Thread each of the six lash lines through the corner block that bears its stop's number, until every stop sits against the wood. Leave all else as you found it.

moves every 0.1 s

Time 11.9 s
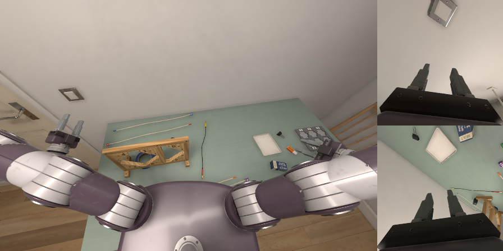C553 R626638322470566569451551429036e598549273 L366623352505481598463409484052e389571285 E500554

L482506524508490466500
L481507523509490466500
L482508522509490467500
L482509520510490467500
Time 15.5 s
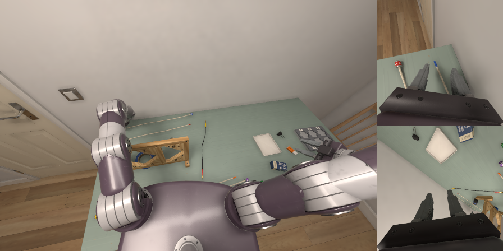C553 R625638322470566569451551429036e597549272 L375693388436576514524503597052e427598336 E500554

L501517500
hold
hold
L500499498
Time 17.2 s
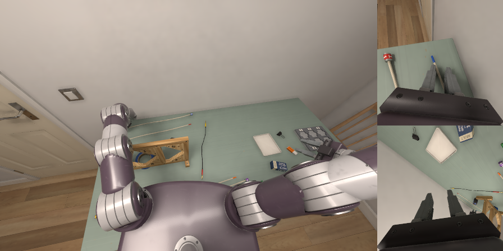C553 R625638322470566569451551429036e597549272 L375699390438577514523500597024e427604337 E500554

L500503502
L500504501
L500504500
hold
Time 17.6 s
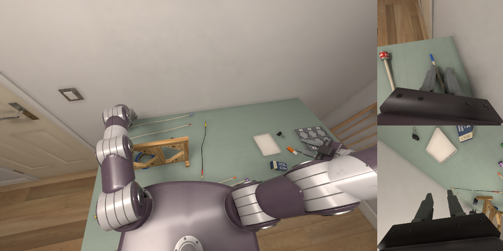C553 R625638322470566569451551429036e597549272 L376701391438577514523500597024e427607337 E500554

L499501499
L499502499
L500502499
L500501499
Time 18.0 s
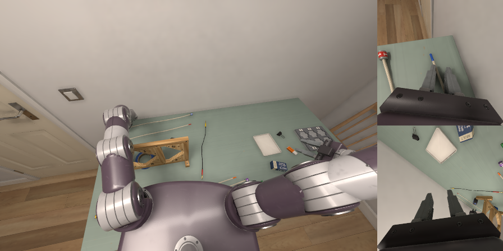C553 R625638322470566569451551429036e597549272 L375702391438577515523500597024e427607337 E500554

L500502499
L499502499
L499502499
L499502499
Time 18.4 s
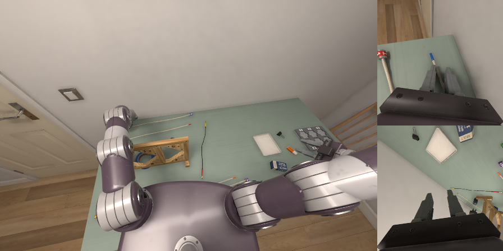C553 R625638322469566569451551429036e597549272 L375702391438577515523500597024e427608337 E500554

L499500499
hold
hold
hold
hold
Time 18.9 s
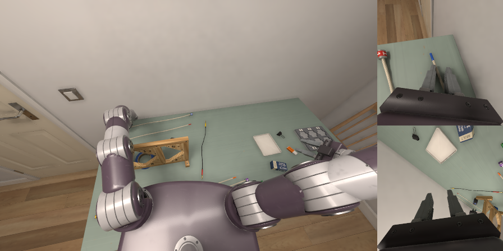C553 R625638322469566569451551429036e597549272 L375702391438577515523500597024e427608337 E500554

hold
L499500499500500500476
hold
hold
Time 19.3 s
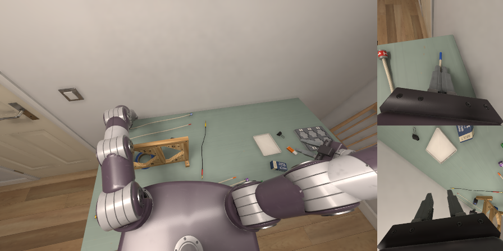C553 R625638322470566569451551429036e597549272 L375702391438577514523500597004e427608337 E500554

L499500500
hold
hold
hold
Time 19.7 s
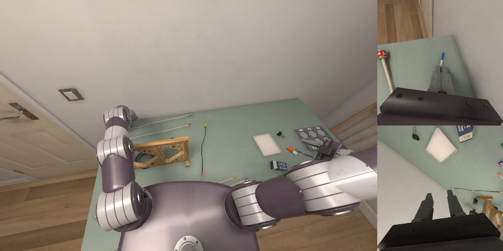C553 R625638322470566569451551429036e597549272 L375702391438577514523500597004e427608337 E500554

L500486499499501501500
L501471498498502503500
L505456494493506509500
L509448490489511515500
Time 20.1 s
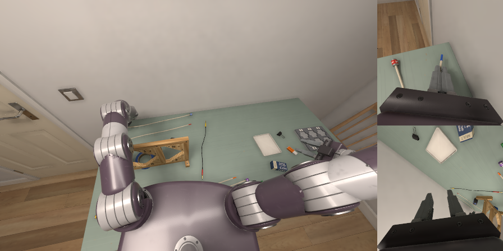C553 R625638322470566569451551429036e597549272 L377689390432572514529509595004e430599336 E500554

L515443493487515520500
L520443498487518524500
L525441506489520525500
L530439513492520524500
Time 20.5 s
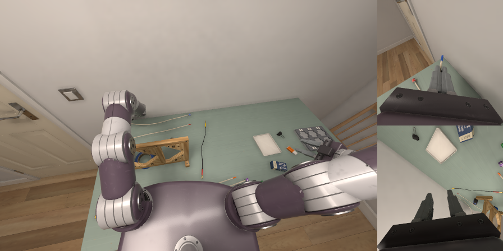C553 R625638322470566569451551429036e597549272 L386665390417550525546536581004e440584334 E500554

L533438516494518520500
L534438517496515516500
L533437515498512512500
L532437513499509509500
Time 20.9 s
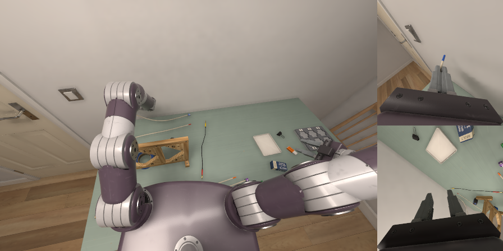C553 R625638322470566569451551429036e597549272 L401640398415534541553550568004e450570329 E500554

L531437510499507506500
L531436508499507504500
L532436506499508504500
L532436506499508505500
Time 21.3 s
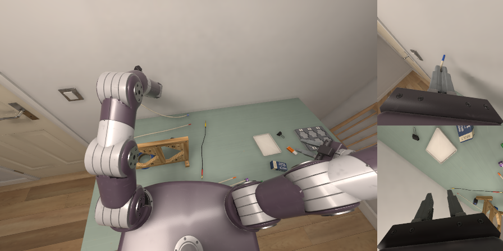C553 R625638322469566569451551429036e597549272 L413617401418529549556554563004e457556319 E500554

L532437505499509508500
L533435505500510510500
L534435504501511513500
L534435503502511515500
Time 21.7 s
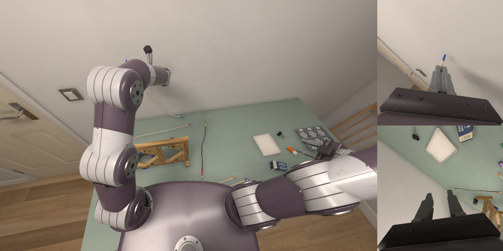C553 R625638322469566569451551429036e597549272 L429587404423516561556564553004e461547309 E500554

L535436502503512517500
L536436501504512517500
L534440500504511515500
L532445499504510513500
